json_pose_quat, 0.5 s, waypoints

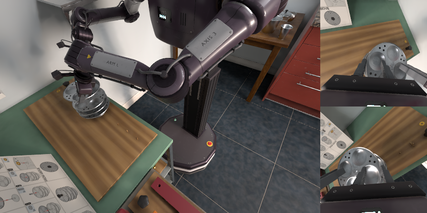R 417 -383 999, 55 5 -84, -39 -87 -31, 43. L 476 -262 1006, 34 -44 -83, -39 -87 30, 43. Base. Camera 537 345 1460, -41 -49 -77, -69 72 -9
{"right": {"position": [0.417, -0.383, 0.999], "rotation": [0.098, -0.927, 0.240, -0.270], "gripper": 0.043}, "left": {"position": [0.476, -0.262, 1.006], "rotation": [0.195, 0.943, -0.164, 0.214], "gripper": 0.043}, "base": [0.000, 0.000, 0.000]}

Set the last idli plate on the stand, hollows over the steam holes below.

{"right": {"position": [0.416, -0.387, 0.983], "rotation": [0.098, -0.927, 0.242, -0.270], "gripper": 0.042}, "left": {"position": [0.474, -0.268, 0.989], "rotation": [0.199, 0.942, -0.165, 0.213], "gripper": 0.042}}
